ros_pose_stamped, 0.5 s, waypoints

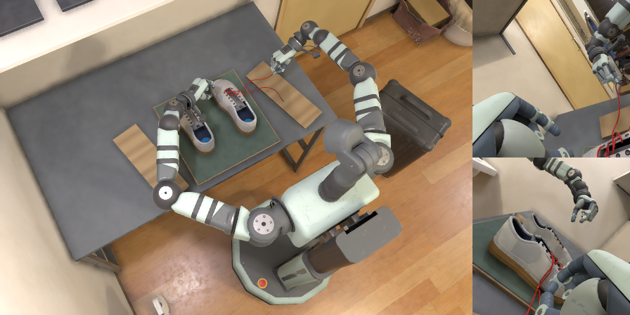R 575 -208 885, -21 35 -91, 10 94 33, 0, tips 15 35 91, 16 45 92, 6 38 53, -8 35 48. L 594 81 966, 2 -57 -82, -58 66 -47, 9, tips 12 -24 105, 13 -55 106, 5 -36 62, -8 -34 55. Base. Camera -35 455 2260, 26 -23 -94, -52 -85 6
right_pose: {position: {x: 0.5753, y: -0.2076, z: 0.8851}, orientation: {x: -0.030, y: -0.978, z: -0.174, w: 0.112}}
right_gripper: {position: 0.0000}
right_thumb: {thumb_x: 0.0145, thumb_y: 0.0348, thumb_z: 0.0911}
right_index: {index_x: 0.0156, index_y: 0.0449, index_z: 0.0921}
right_middle: {middle_x: 0.0055, middle_y: 0.0375, middle_z: 0.0531}
right_ring: {ring_x: -0.0083, ring_y: 0.0351, ring_z: 0.0478}
left_pose: {position: {x: 0.5944, y: 0.0812, z: 0.9661}, orientation: {x: 0.294, y: -0.908, z: 0.288, w: 0.083}}
left_gripper: {position: 0.0094}
left_thumb: {thumb_x: 0.0123, thumb_y: -0.0236, thumb_z: 0.1046}
left_index: {index_x: 0.0128, index_y: -0.0548, index_z: 0.1057}
left_middle: {middle_x: 0.0051, middle_y: -0.0364, middle_z: 0.0623}
left_ring: {ring_x: -0.0084, ring_y: -0.0335, ring_z: 0.0553}
base: {forward: 0.0000, left: 0.0000, turn_left: 0.000}

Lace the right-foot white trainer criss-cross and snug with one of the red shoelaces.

right_pose: {position: {x: 0.5948, y: -0.1914, z: 0.9387}, orientation: {x: -0.160, y: -0.928, z: -0.286, w: 0.177}}
right_gripper: {position: 0.0005}
right_thumb: {thumb_x: 0.0155, thumb_y: 0.0421, thumb_z: 0.0870}
right_index: {index_x: 0.0167, index_y: 0.0377, index_z: 0.0882}
right_middle: {middle_x: 0.0055, middle_y: 0.0369, middle_z: 0.0535}
right_ring: {ring_x: -0.0083, ring_y: 0.0351, ring_z: 0.0477}
left_pose: {position: {x: 0.5861, y: 0.0864, z: 0.9942}, orientation: {x: 0.358, y: -0.848, z: 0.366, w: 0.139}}
left_gripper: {position: 0.0092}
left_thumb: {thumb_x: 0.0121, thumb_y: -0.0240, thumb_z: 0.1039}
left_index: {index_x: 0.0121, index_y: -0.0553, index_z: 0.1062}
left_ring: {ring_x: -0.0085, ring_y: -0.0338, ring_z: 0.0547}
base: {forward: -0.0001, left: 0.0001, turn_left: 0.000}
